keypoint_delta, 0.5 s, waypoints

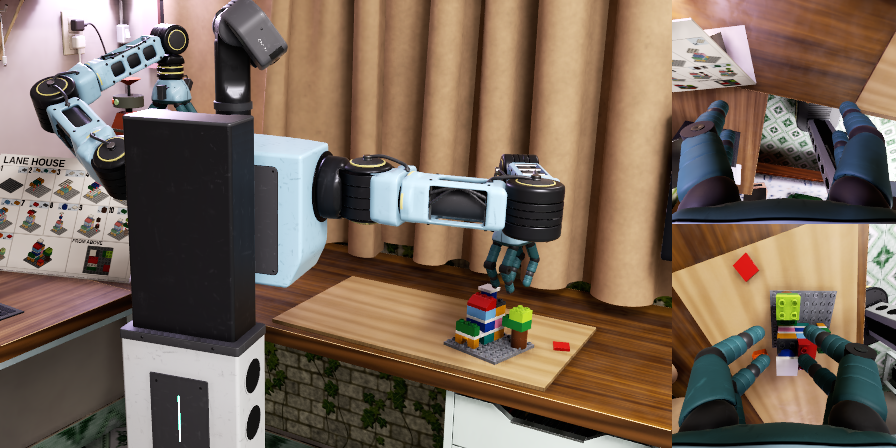R 353 561 1617, 0 100 -1, -73 -1 -69, 39, tips 18 -28 131, 19 28 131, -19 24 130, -19 -24 130. L -369 346 1968, 0 100 0, 94 0 -33, 112, tips 19 66 131, 19 -66 131, -19 -66 131, -19 66 131. Base. Camera 1453, 0 27 96, 100 -1 0

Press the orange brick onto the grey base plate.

R450525608498494525526505515t500500500i500501500m500503501r500497501 L500501501 B500500500
